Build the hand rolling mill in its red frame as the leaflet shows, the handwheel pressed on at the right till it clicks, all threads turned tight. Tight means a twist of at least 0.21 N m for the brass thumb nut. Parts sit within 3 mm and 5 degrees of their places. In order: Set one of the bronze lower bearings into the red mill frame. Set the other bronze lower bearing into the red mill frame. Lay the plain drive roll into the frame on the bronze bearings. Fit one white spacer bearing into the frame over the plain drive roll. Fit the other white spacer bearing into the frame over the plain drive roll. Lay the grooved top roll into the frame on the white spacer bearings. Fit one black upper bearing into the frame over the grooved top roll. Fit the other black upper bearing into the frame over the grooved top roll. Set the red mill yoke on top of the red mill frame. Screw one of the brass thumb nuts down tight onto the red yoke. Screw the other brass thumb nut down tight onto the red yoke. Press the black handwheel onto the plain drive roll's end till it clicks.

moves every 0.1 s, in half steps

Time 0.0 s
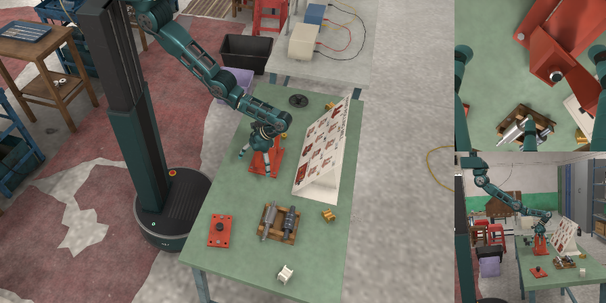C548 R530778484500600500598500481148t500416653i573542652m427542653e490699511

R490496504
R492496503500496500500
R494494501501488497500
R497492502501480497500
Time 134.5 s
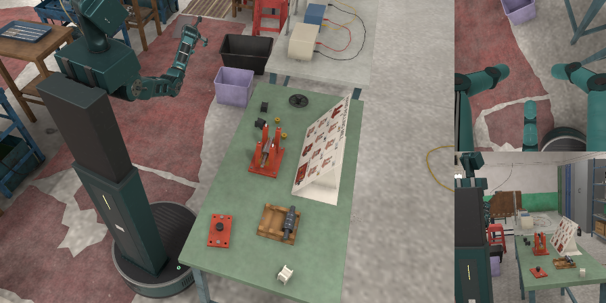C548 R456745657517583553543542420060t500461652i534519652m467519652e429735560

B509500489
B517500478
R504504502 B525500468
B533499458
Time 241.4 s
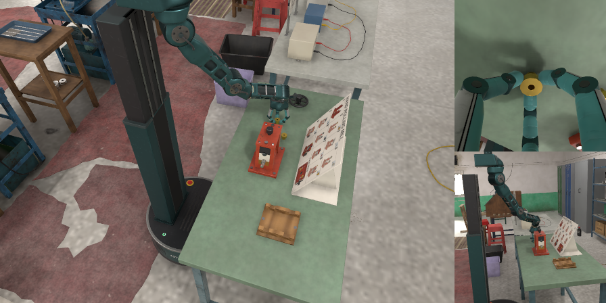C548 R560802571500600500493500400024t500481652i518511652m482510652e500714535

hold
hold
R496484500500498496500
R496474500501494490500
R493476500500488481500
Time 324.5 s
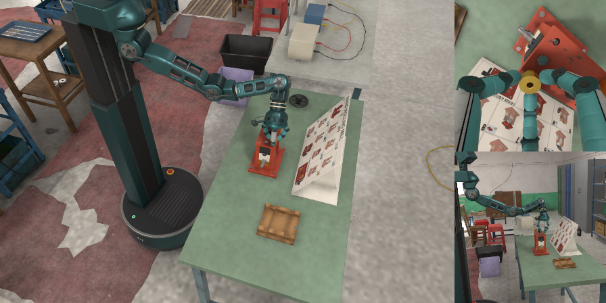C548 R544755492500600500513500599028t500477652i520511652m482511652e483711524

R494502501500388500500
R493502500500382500500m499501500
R493502500499396498500t500503501i497499501m502499501
R496502500499424498500t500502501i498499501
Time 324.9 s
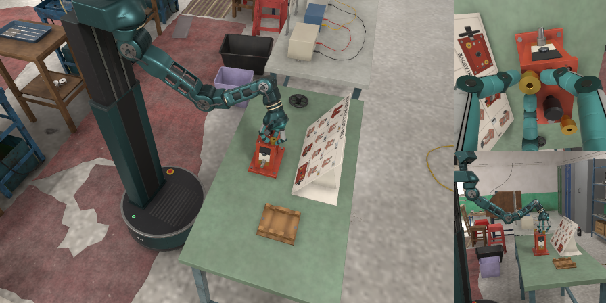C548 R544756492500600500439500579028t500477652i520511652m481511652e474724523

R496504500t500503501i497498501
R497504502500512500500t500501499i498499499m502499499
R497502502500556500500t500507497i491495496m508495496
R497500502500592500500t500511495i486492493m514492493
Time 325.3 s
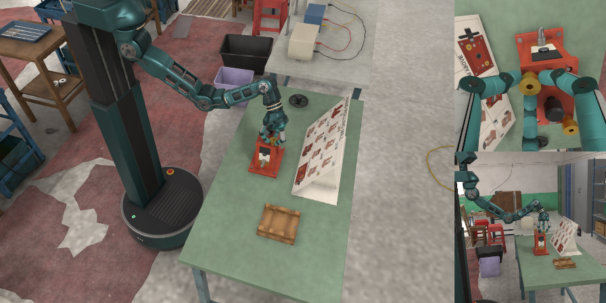C548 R544756492500600500447500585025t500478652i518510652m483510652e474724524

R497500502500612500500t500512495i485491492m515491492
R497498502500618500500t500514494i484491491m516491491
R494498501498606501500t500507497i491495496m509495496
R492498503498578501500t500501500i499500500m501500500
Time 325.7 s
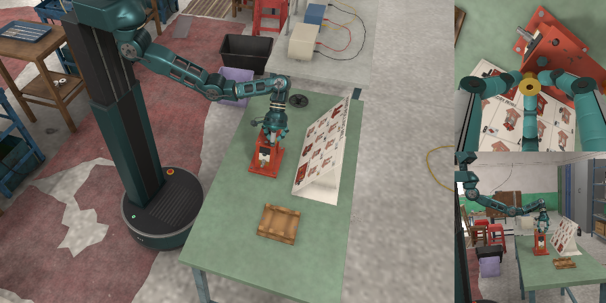C548 R544756492500600500531500595023t500479652i517510652m484510652e483711524

R492496503t500499500i501501500m499501500
R492496503500488500500t500498500i502501500m498501500
R494496501500444500500t500498500i502501500m498501500
R495498503500408500500t500498500
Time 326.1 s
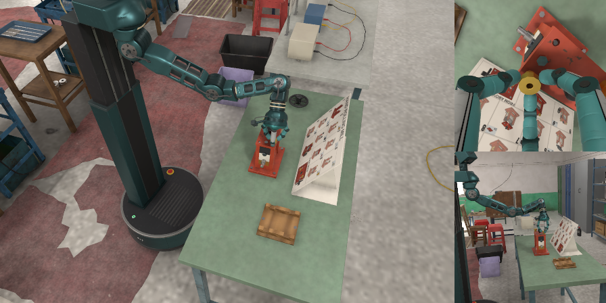C548 R544756492500600500513500599028t500476652i519511652m481511652e482711524

R495500503500388500500
R496502500500382500500
R496502498499396498500t500505500i496498500m503498500
R494502499499422498500
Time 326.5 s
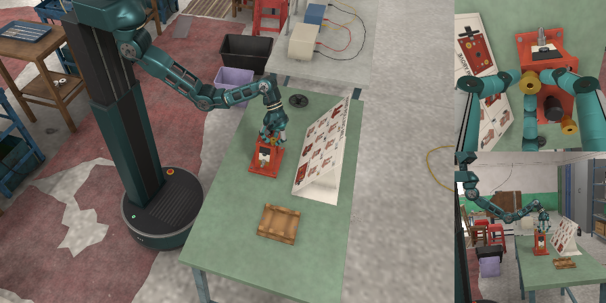C548 R544756492500600500439500579027t500478652i519511653m482511652e474724523

R496502500
R497502502500514500500t500502499i496498498m503498499
R497502502500558500500t500508496i489493494m511493494
R497502502500592500500t500515493i481489489m519489489
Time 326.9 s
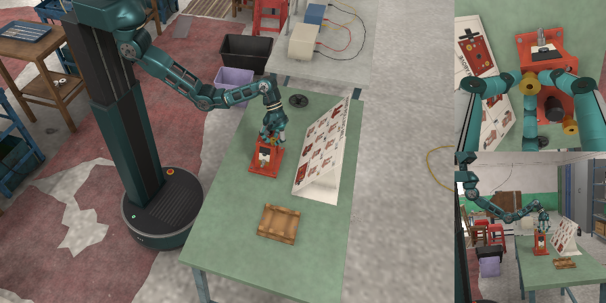C548 R544756492500600500447500585024t500479652i517510652m483510652e474724524

R497502502500610500500t500516492i480488488m521488488
R497500502500618500500m520489488
R495498503498606501500t500509496i489494494m511494494
R492498503498580501500t500501500i499499500m501500500
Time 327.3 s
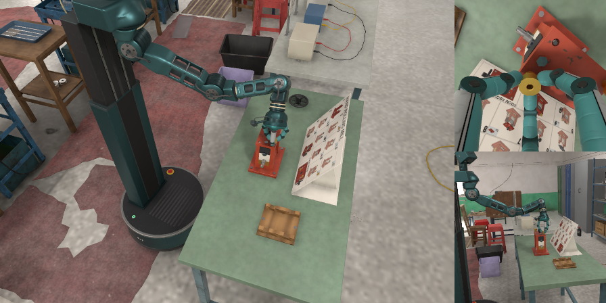C548 R544756492500600500531500595023t500480652i517510652m483510652e483711524

Rt500499500i501500500m499501500
R492496503500488500500t500498500i501501500m498501500
R495498503500442500500t500498500i502501500m498501500
R497498502500408500500t500498500i502501500m498501500
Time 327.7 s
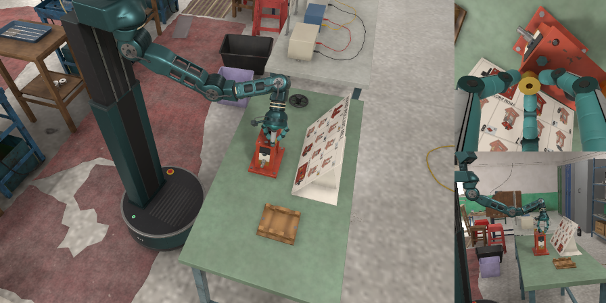C548 R544756493500600500513500599028t500476652i519511652m481511652e482711524

R496500500500388500500t500498500
R496500500500382500500
R496502500499394498500t500504500i496498500m503498500
R494502499499422498500
